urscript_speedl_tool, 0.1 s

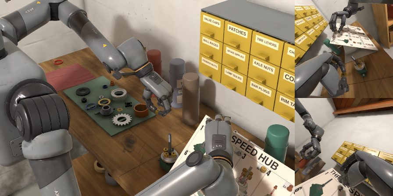R 150 649 815, 16 56 81, 8 -83 55, 12, tips 17 32 124, 25 61 124, 6 61 124, -14 61 121. L 3 717 1013, 1 100 0, -83 0 55, 3, tips 17 -31 107, 25 -57 109, 6 -44 69, -13 -41 61. Base. Camera 1780, -3 54 84, 100 5 0

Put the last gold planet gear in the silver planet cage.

speedl(in_tool([0.000, 0.000, 0.000, 0.00, 0.00, 0.00]), a=5) # right
rq_move(222) # right
set_thumb([0.000, 0.000, 0.000]) # right
set_index([0.000, 0.000, 0.000]) # right
set_middle([0.000, 0.000, 0.000]) # right
set_ring([0.000, 0.000, 0.000]) # right
speedl(in_tool([0.071, -0.174, -0.002, -0.01, 0.03, 0.12]), a=5) # left
rq_move(254) # left
set_thumb([0.000, 0.000, 0.000]) # left
set_index([-0.001, 0.012, 0.005]) # left
set_middle([0.000, 0.000, -0.011]) # left
set_ring([0.000, 0.000, 0.000]) # left
set_base([0.000, 0.000, 0.00])
